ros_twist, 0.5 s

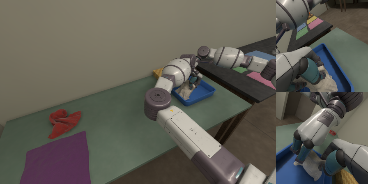R 802 -298 118, 4 16 -99, 17 97 16, 0, tips 21 50 152, 28 69 155, 5 66 153. L 708 -272 118, 2 16 -99, 17 97 16, 0, tips 23 -50 152, 31 -70 154, 6 -70 153. Base. Camera 275 497 773, 64 -41 -65, -57 -82 -5

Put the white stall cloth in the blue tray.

right_twist: {linear: {x: -0.012, y: -0.069, z: -0.059}, angular: {x: 0.20, y: -0.03, z: 0.01}}
right_gripper: {position: 0.000}
right_thumb: {thumb_x: 0.000, thumb_y: 0.000, thumb_z: 0.000}
right_index: {index_x: 0.000, index_y: 0.000, index_z: 0.000}
right_middle: {middle_x: 0.000, middle_y: 0.000, middle_z: 0.000}
left_twist: {linear: {x: -0.012, y: -0.069, z: -0.058}, angular: {x: 0.20, y: -0.03, z: 0.00}}
left_gripper: {position: 0.000}
left_thumb: {thumb_x: 0.000, thumb_y: 0.000, thumb_z: 0.000}
left_index: {index_x: 0.000, index_y: 0.000, index_z: 0.000}
left_middle: {middle_x: 0.000, middle_y: 0.000, middle_z: 0.000}
cmd_vel: {linear: {x: 0.000, y: 0.000}, angular: {z: 0.000}}
